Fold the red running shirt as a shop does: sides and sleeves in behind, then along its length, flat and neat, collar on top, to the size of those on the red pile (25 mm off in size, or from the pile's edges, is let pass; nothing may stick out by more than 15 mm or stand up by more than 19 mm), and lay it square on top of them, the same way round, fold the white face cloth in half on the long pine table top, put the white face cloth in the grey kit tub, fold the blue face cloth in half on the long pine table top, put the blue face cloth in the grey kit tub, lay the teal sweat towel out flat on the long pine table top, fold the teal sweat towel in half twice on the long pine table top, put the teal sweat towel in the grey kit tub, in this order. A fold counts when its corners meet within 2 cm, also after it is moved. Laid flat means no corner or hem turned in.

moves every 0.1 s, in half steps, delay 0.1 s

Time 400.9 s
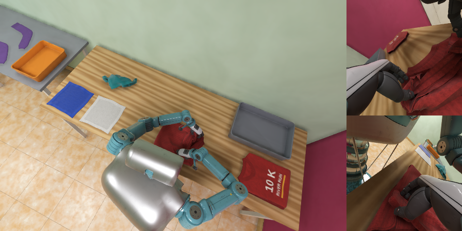C564 R544813320506600498410507544051t515515625i521581627m504581626e606746258 L570813363506600497411507544048t516483626i522420627m504419627e477771363

Lt499507499
Ri500501500 Lm500496500
hold
hold
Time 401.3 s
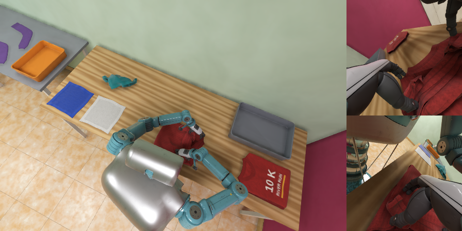C564 R544813320506600498410507544075t515502624i521592625m504592625e606746258 L570813363506600497411507544075t515498624i521408625m504408625e477771363

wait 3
R498500501
R498498501 L498498501
R498496501 L498496501
R498496501 L498496501
R498496501 L498496501
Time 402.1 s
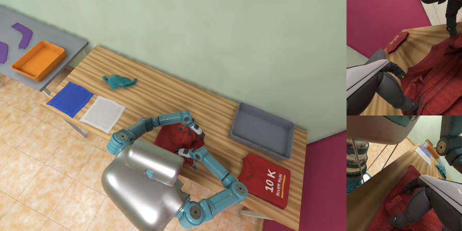C564 R544813321506600497410507544075t515502624i521592625m504592625e606746259 L569813363506600497411507544075t515498624i521408625m504408625e477771363

R497496502499500498500 L497496502
R497496502 L495496503499500498500
R497496502498500497500 L495494503
R497494502498500497500 L495494503498500497500
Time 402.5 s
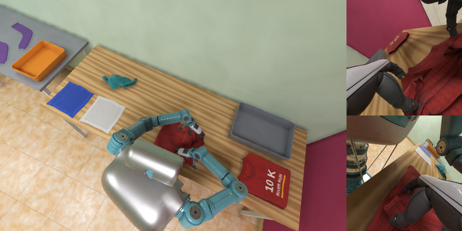C564 R543812321507600497410508544075t515502624i521592625m504592625e606746260 L569812363507600496411508544075t515498624i521408625m504408625e476771364

R494492501498500497500 L493492504500500496500
R492492502498500497500 L490492503498500497500
R493490504498500497500 L490490503498500497500
R495490503498500497500 L489492505498500497500
